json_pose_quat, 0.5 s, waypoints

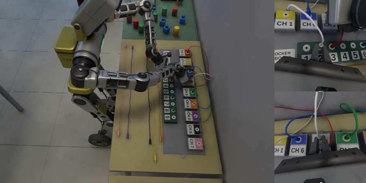R 654 57 51, 65 16 -74, 24 -97 0, 12. L 516 102 51, 66 -12 -74, -18 -98 0, 12. Base. Camera 381 -786 1205, -5 52 -85, 99 11 0
{"right": {"position": [0.654, 0.057, 0.051], "rotation": [0.045, -0.927, -0.114, -0.355], "gripper": 0.012}, "left": {"position": [0.516, 0.102, 0.051], "rotation": [0.032, 0.930, -0.085, 0.357], "gripper": 0.012}, "base": [0.000, 0.000, 0.000]}

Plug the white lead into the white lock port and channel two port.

{"right": {"position": [0.653, 0.057, 0.053], "rotation": [0.045, -0.927, -0.113, -0.354], "gripper": 0.023}, "left": {"position": [0.516, 0.102, 0.053], "gripper": 0.023}}
